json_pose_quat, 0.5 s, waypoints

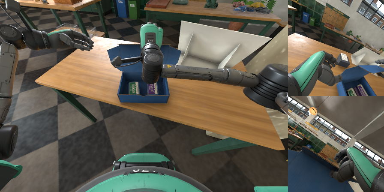R 571 -10 1067, 81 -2 -58, 58 0 81, 37, tips 15 22 124, 21 76 125, 4 72 125, -13 72 121, -28 73 110. L 589 254 1040, -1 -89 -46, -100 1 -1, 35, tips 15 -22 124, 21 -72 125, 4 -72 126, -13 -72 122, -28 -75 109. Base. Head 0 46. Camera 143 0 1264, 58 0 -81, 0 -100 0
{"right": {"position": [0.571, -0.010, 1.067], "rotation": [0.329, 0.633, 0.625, 0.317], "gripper": 0.037, "thumb": [0.015, 0.022, 0.124], "index": [0.021, 0.076, 0.125], "middle": [0.004, 0.072, 0.125], "ring": [-0.013, 0.072, 0.121], "little": [-0.028, 0.073, 0.110]}, "left": {"position": [0.589, 0.254, 1.040], "rotation": [0.366, 0.601, -0.609, 0.366], "gripper": 0.035, "thumb": [0.015, -0.022, 0.124], "index": [0.021, -0.072, 0.125], "middle": [0.004, -0.072, 0.126], "ring": [-0.013, -0.072, 0.122], "little": [-0.028, -0.075, 0.109]}, "base": [0.000, 0.000, 0.000], "head": [-0.001, 0.801]}

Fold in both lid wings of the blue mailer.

{"right": {"position": [0.522, -0.009, 1.108], "rotation": [0.315, 0.639, 0.632, 0.304], "gripper": 0.035, "index": [0.021, 0.072, 0.125], "middle": [0.004, 0.072, 0.126], "ring": [-0.012, 0.072, 0.122], "little": [-0.028, 0.075, 0.110]}, "left": {"position": [0.589, 0.254, 1.039], "middle": [0.004, -0.072, 0.125]}}
